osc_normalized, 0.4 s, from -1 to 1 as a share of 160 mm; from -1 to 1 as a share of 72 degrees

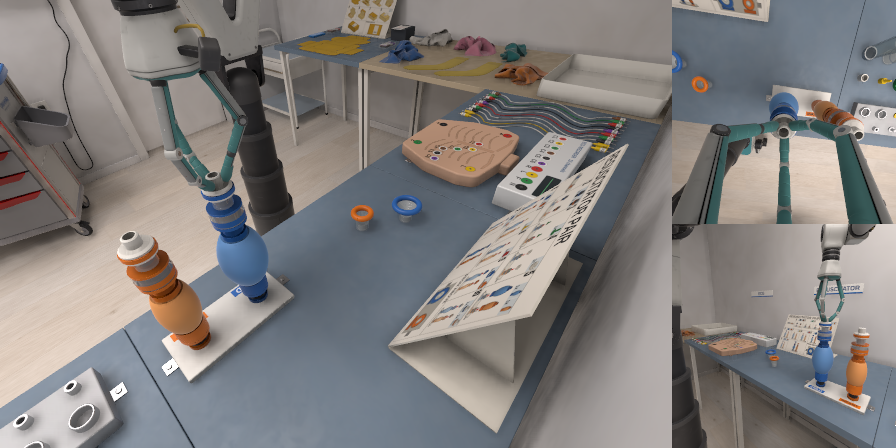R 442 -336 295, 0 0 -100, -39 -92 0, 15, tips 0 -15 198, 12 7 198, -11 7 198. Base. Camera 844 -484 540, -54 52 -67, 73 68 -6

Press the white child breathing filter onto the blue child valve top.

[-0.005, -0.001, 0.027, 0.000, 0.000, 0.000, 1.00, 0.000, 0.000, 0.000, 0.000, 0.000, 0.000, 0.000, 0.000, 0.000, 0.000, 0.000, 0.000]
